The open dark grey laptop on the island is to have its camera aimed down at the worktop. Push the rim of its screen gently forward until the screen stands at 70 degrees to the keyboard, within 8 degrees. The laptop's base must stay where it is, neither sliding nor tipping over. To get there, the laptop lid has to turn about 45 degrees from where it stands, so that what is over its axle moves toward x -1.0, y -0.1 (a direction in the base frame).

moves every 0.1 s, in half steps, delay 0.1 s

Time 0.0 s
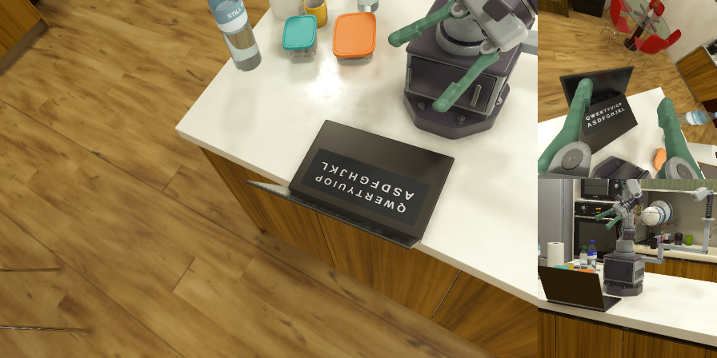C559 R524617347418554482462473589100

hold
R492508497496504495500
R480518491491510489500
R469528486485516483500
R464536482483520479500
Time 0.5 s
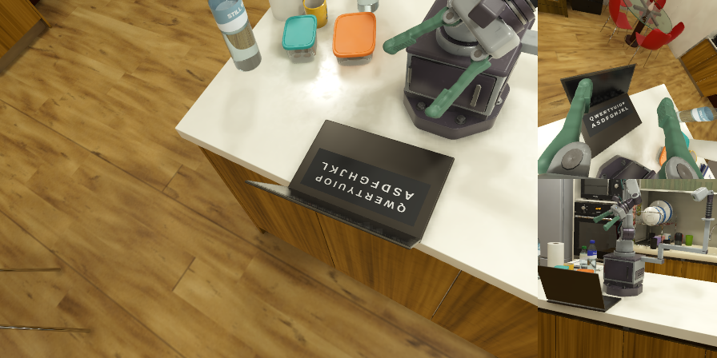C559 R521619346420558483466479592100

R460538480483522476500
R459540479481522475500
R459540479478520475500
R460540480480520476500
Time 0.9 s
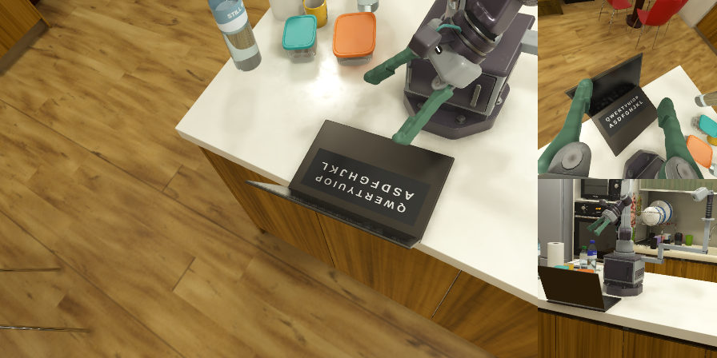C559 R512628341430570487480498598100

R460540480480522476500
R460542480480522476480
R463542479480522476500
R463542479481522475500
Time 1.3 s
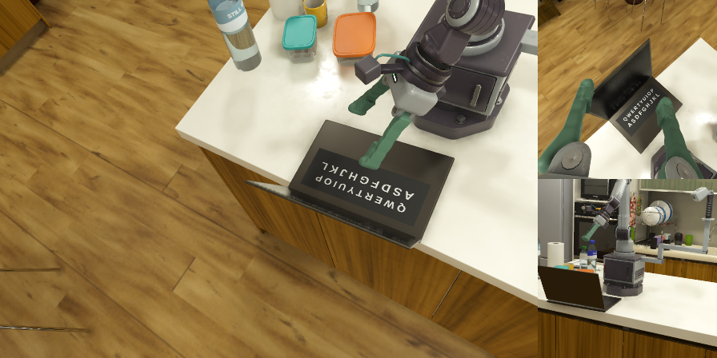C559 R503637337442580486497515599090

R463542479481522475500
R463542479480520476500
R465544480480520476500
R465544480480522476500
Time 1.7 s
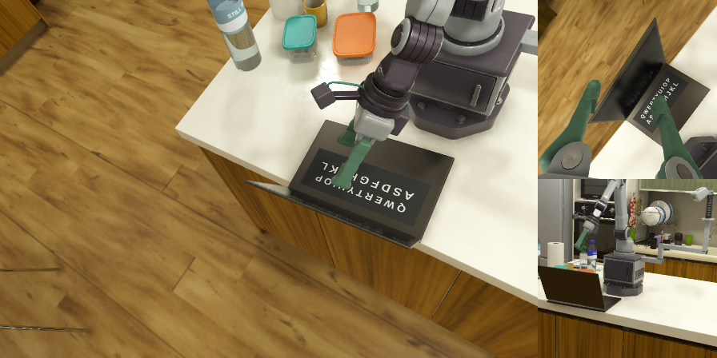C559 R495647332455588482518528594080

R469546481480522476500
R472548481480522476500
R477542484483518479500
R485532490489512485500
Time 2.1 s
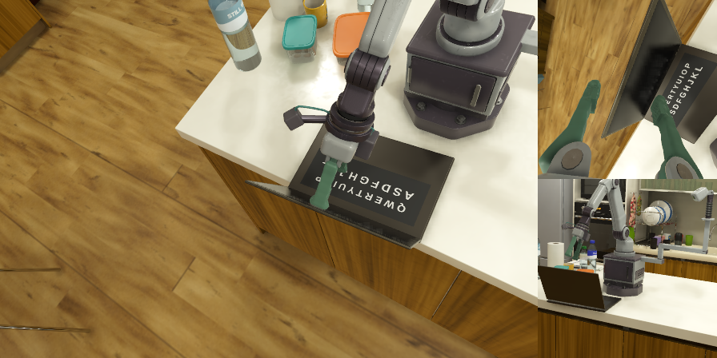C559 R489657328468592476539536585080

R492522494493508493500
R498508496497504498500
hold
hold
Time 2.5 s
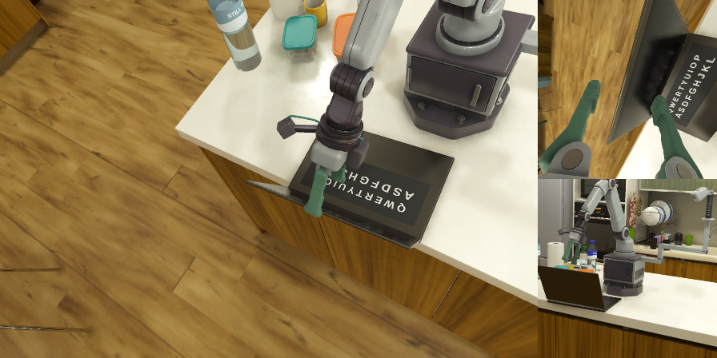C559 R487661327472592473545537581080

R500504500
R498522496
R493542493498500499500
R489558488
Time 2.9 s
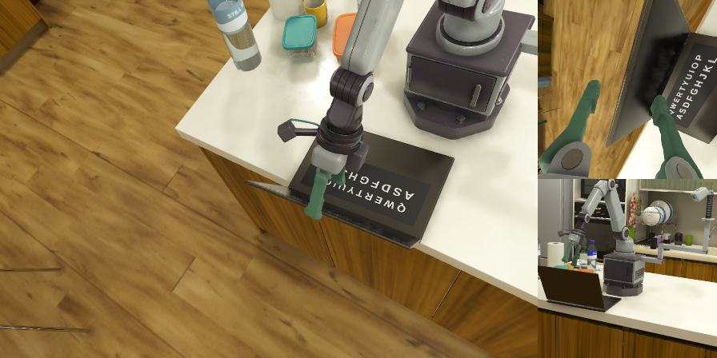C559 R487664326472592473545537581080

R486564485
R488552486
R490536490500500500500
R495518497
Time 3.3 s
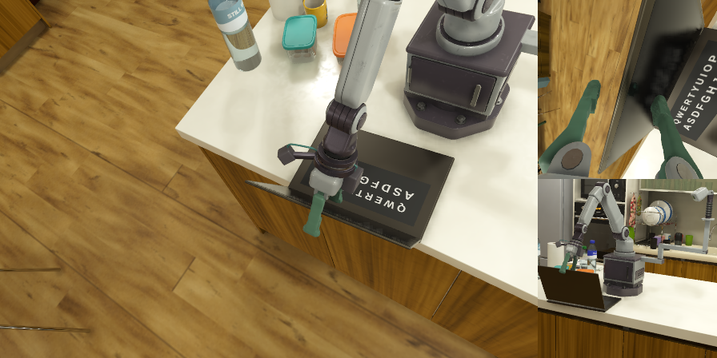C559 R484676323473592473545537581080

R498506499
hold
R500500500500500500460
R500498500500500500460
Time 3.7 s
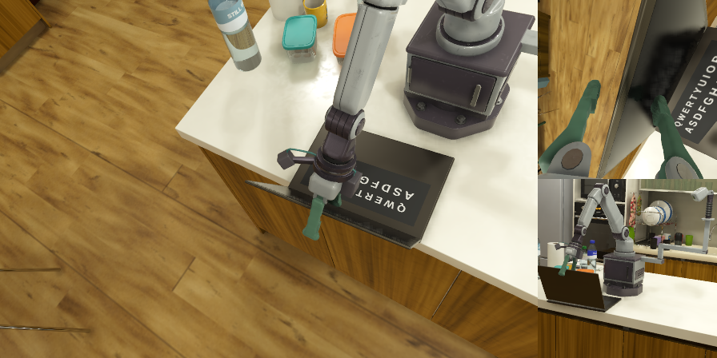C559 R484678323473592473546537581080

R500498500500500500460
R500500500500500500460
R498500499500500500460
R498498496497500501490
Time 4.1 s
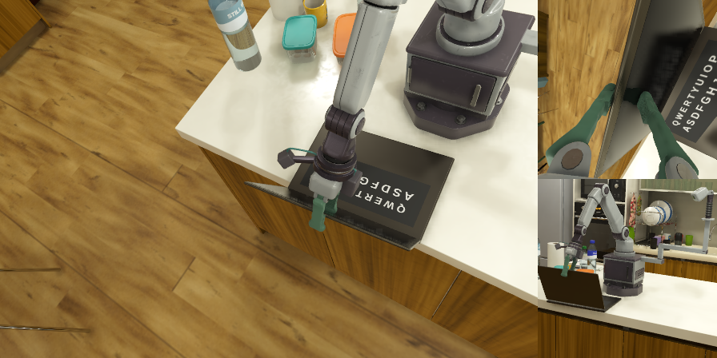C559 R484677323473593474546536581035

R496500495496502502490
R496500495495502504490
R496500495493500503490
hold
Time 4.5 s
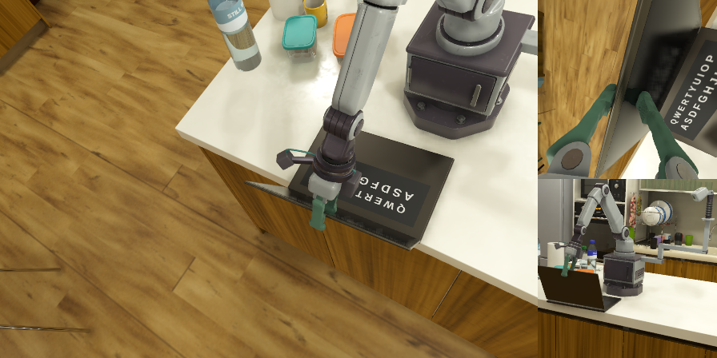C559 R484677323474594476546534582032

hold
R499500494
hold
hold
R499500497488502506500
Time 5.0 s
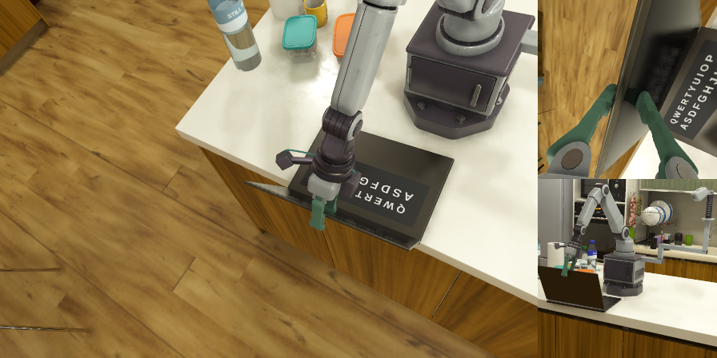C559 R484677323475594476546534582032

R502498501484502509500
R505496503480500511500
R504496508478502514500
R506496512475502515500
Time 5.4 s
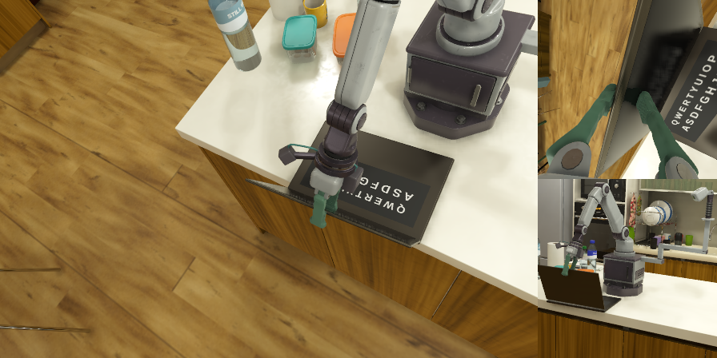C559 R484676324472592471545539580033

R509496516475502515500
R512498521476500513500
R513500524475500512500
R516502526475500512500
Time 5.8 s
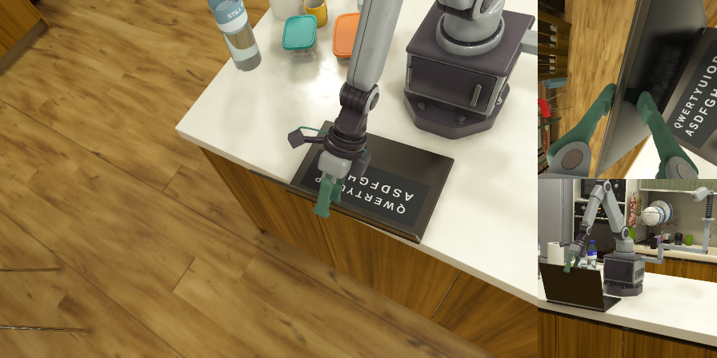C559 R487674328465585461542551575034

R518504530478500511500
R523504538
R526506543
R525508544505500496490
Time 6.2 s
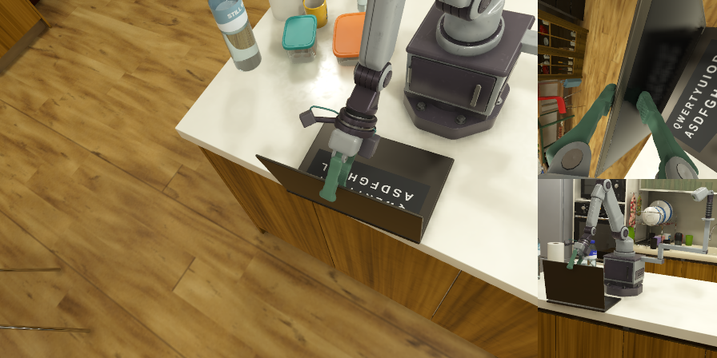C559 R490672334461578452538562569032

R525510542513500492490
R525512542514502490473
R525512542515502489500
R523514540515502489500
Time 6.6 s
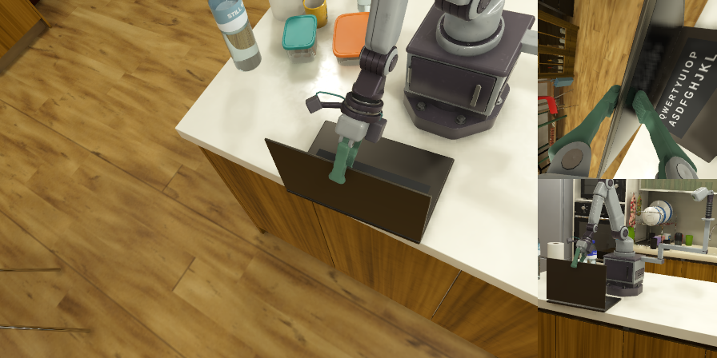C559 R494672342464584458541554574018

R523516538514502490500
R521516536514502490500
R519516533511502491500
R519516533512502489500
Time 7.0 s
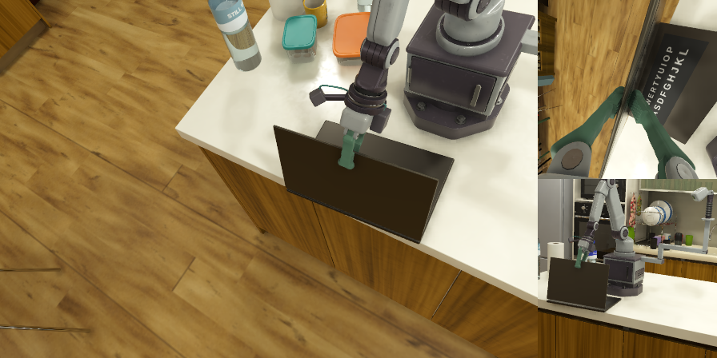C559 R498673349470590469544542579006

R519518533514502490500
R516518526513502492500
R512516521512500494500
R508514513
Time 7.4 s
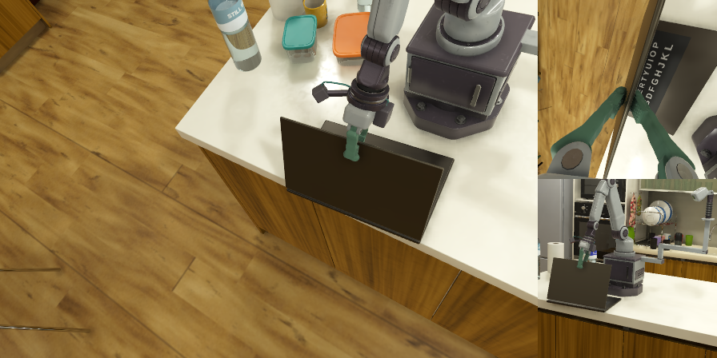C559 R501675354475594476547533582005

R506512509504500498500
hold
hold
R500500500500500500500
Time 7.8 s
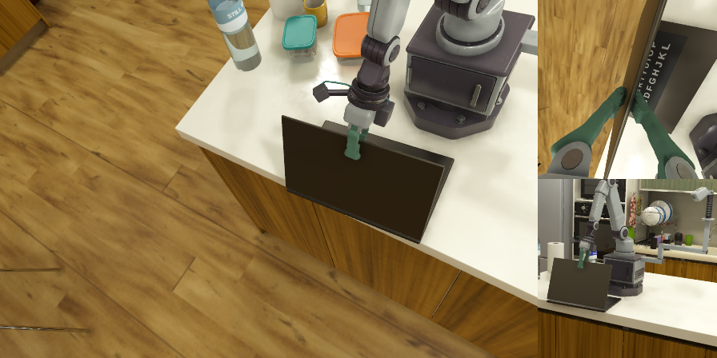C559 R502675355475594477547532582005

hold
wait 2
R498500499500500500535
hold
hold
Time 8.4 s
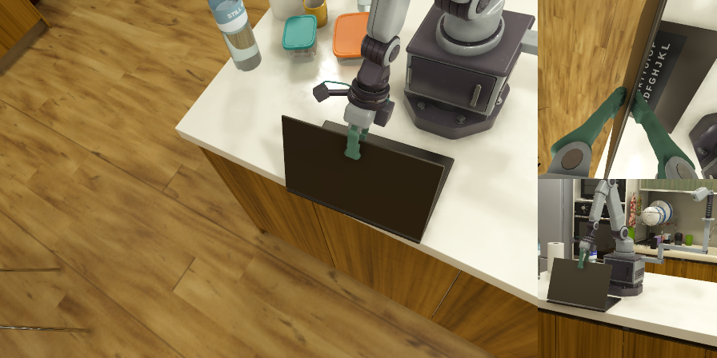C559 R502675355475594477547532582008

hold
R502498501500500500540
R503488502500500500540
R504474505499500502540
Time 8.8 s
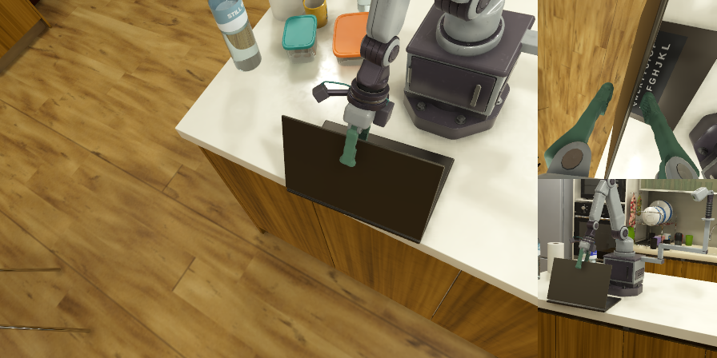C559 R502675355475594477547532582051

R502448504495500507530
R500424500490500510500
R498410499488500511500
R498408499488500511500
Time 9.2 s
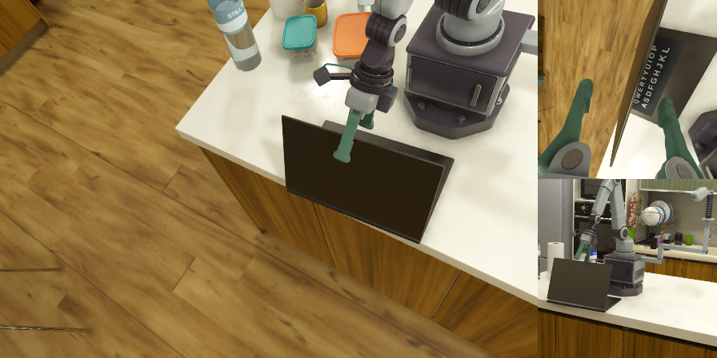C559 R502664355471592474546537581100

R498422499490500510500
R498444499492500509500
R498470499
R500490500
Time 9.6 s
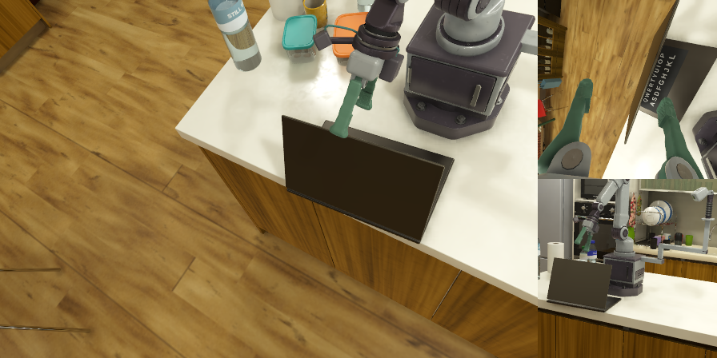C559 R502648355464587466542547577100

hold
hold
hold
hold
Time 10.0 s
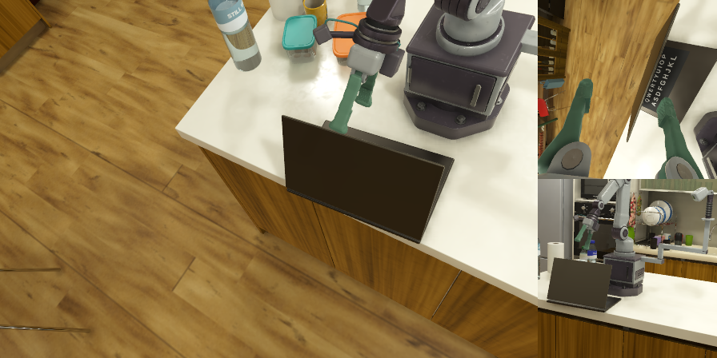C559 R502646355464587466542548577100

hold
hold
hold
hold
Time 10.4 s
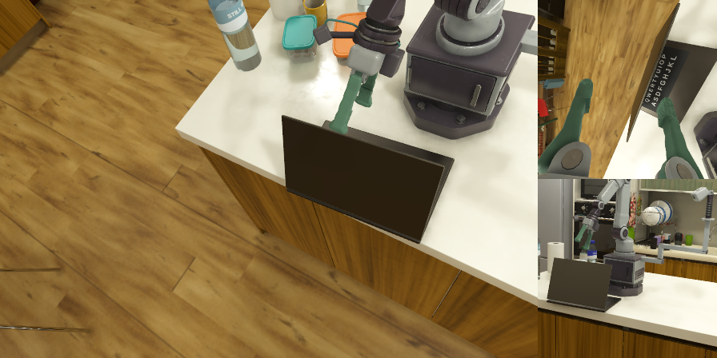C559 R502646355464587466542548577100

hold
hold
hold
hold
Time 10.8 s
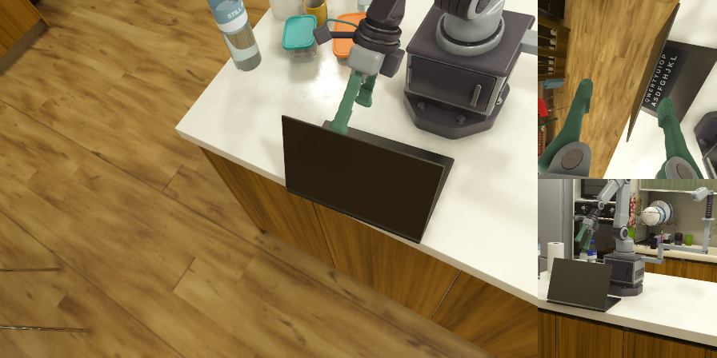C559 R502646355464587466542548577100

done
